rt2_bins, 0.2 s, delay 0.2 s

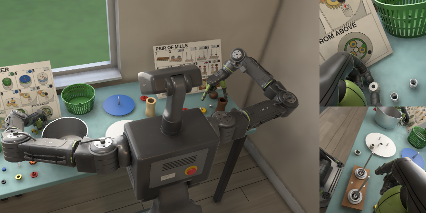R 310 -358 218, -26 4 -97, 18 98 -1, 72, tips 15 -12 123, 16 106 124, 6 44 74, -10 40 66, -21 39 59. L 554 425 0, -7 -37 -93, -98 18 0, 8, tips 18 -29 107, 18 -60 108, 6 -44 66, -10 -42 59, -21 -41 53. Base. Camera -544 293 1079, 68 -29 -67, -34 -94 6

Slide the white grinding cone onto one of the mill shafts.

0 128 128 128 128 128 128 64 128 128 128 128 128 128 128 128 128 128 128 128 128 128 128 127 127 134 128 128 128 246 128 128 128 128 128 128 128 128 128 128 128 128 128 128 128 128 128 128
